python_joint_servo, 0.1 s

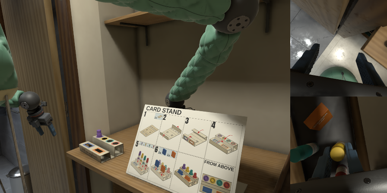R joints 80 37 -121 90 69 -70 153, 761 -289 76, 0 -33 -94, -100 -1 0, 26. L joints -13 62 -32 135 15 -77 81, 424 361 108, 35 14 -93, 38 -92 0, 71. Torso joints 926. Base. Camera -34 -711 464, 75 63 -18, 63 -77 -6
right.servo_j([1.398, 0.641, -2.108, 1.567, 1.204, -1.229, 2.675])
right.gripper.move(0.026)
left.servo_j([-0.234, 1.090, -0.565, 2.354, 0.263, -1.340, 1.415])
left.gripper.move(0.071)
torso.move(0.926)
base.move(0.000, 0.000, 0.000)

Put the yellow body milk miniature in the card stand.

right.servo_j([1.396, 0.642, -2.108, 1.567, 1.202, -1.227, 2.676])
right.gripper.move(0.022)
left.servo_j([-0.234, 1.089, -0.566, 2.355, 0.263, -1.341, 1.415])
